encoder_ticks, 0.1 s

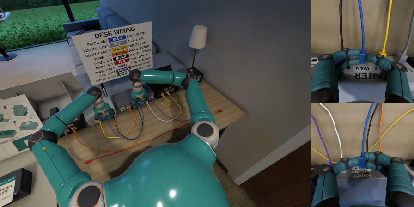R joints 116 58 -66 98 97 -99 -22, 525 -122 87, -1 0 -100, 2 100 0, 8, tips 0 -14 129, 12 9 130, -12 12 130. L joints 114 52 -71 87 91 -90 -32, 581 100 34, 5 -3 -100, 4 100 -2, 9, tips 0 15 129, 12 -12 130, -12 -12 130. Torso joints 338. Base. Camera -67 91 754, 61 -33 -72, -50 -87 -1
3369,2709,1295,3160,3153,926,1794,8,0,-14,129,12,9,130,-12,12,130,3348,2638,1235,3038,3080,1027,1687,9,0,15,129,12,-12,130,-12,-12,130,338,0,0,2048

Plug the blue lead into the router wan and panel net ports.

3368,2708,1294,3157,3152,926,1793,0,0,0,121,12,0,125,-12,-3,119,3347,2636,1236,3027,3078,1030,1678,0,0,1,119,12,0,123,-12,0,124,338,0,0,2048
